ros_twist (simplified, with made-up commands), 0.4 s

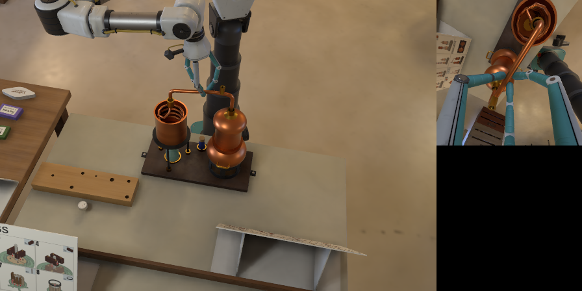R 313 -194 393, 9 15 -98, -89 46 -2, 14, tips 0 -14 199, 11 8 199, -11 8 199. Base. Camera 1236 -505 1365, -57 23 -79, 31 95 6

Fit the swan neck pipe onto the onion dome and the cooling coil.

twist: {linear: {x: 0.002, y: -0.001, z: -0.014}, angular: {x: 0.00, y: 0.00, z: 0.00}}
gripper: {position: 0.014}
thumb: {thumb_x: 0.000, thumb_y: -0.009, thumb_z: 0.003}
index: {index_x: 0.004, index_y: 0.006, index_z: 0.000}
middle: {middle_x: -0.006, middle_y: 0.007, middle_z: 0.002}
cmd_vel: {linear: {x: 0.000, y: 0.000}, angular: {z: 0.000}}
